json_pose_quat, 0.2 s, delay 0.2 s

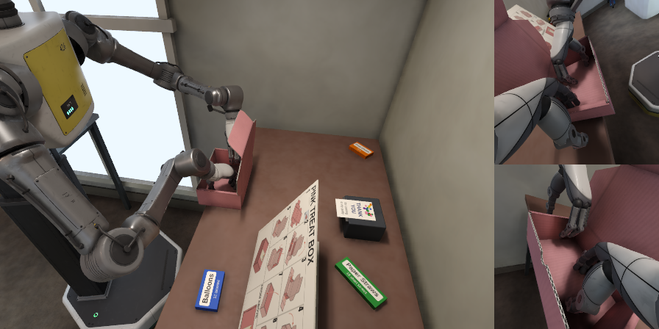R 513 0 798, -4 13 -99, 90 44 2, 58, tips 13 14 133, 25 88 135, 6 88 134, -11 89 131. L 559 150 834, -1 16 -99, -8 98 16, 59, tips 12 -13 134, 25 -89 135, 6 -89 135, -11 -89 131. Base. Camera 553 -761 1551, 5 76 -65, 100 -8 -1
{"right": {"position": [0.513, 0.000, 0.798], "rotation": [0.051, -0.527, -0.847, -0.042], "gripper": 0.058, "thumb": [0.013, 0.014, 0.133], "index": [0.025, 0.088, 0.135], "middle": [0.006, 0.088, 0.134], "ring": [-0.011, 0.089, 0.131]}, "left": {"position": [0.559, 0.150, 0.834], "rotation": [0.004, 0.042, -0.996, -0.079], "gripper": 0.059, "thumb": [0.012, -0.013, 0.134], "index": [0.025, -0.089, 0.135], "middle": [0.006, -0.089, 0.135], "ring": [-0.011, -0.089, 0.131]}, "base": [0.000, 0.000, 0.000]}

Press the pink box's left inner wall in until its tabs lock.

{"right": {"position": [0.510, -0.001, 0.782], "rotation": [0.055, -0.526, -0.848, -0.045], "gripper": 0.059, "thumb": [0.013, 0.014, 0.134], "middle": [0.007, 0.089, 0.135]}, "left": {"position": [0.553, 0.147, 0.841], "rotation": [0.019, 0.131, -0.978, -0.159], "gripper": 0.071, "thumb": [0.011, -0.007, 0.134], "index": [0.025, -0.095, 0.135], "middle": [0.006, -0.095, 0.135], "ring": [-0.011, -0.095, 0.131]}}
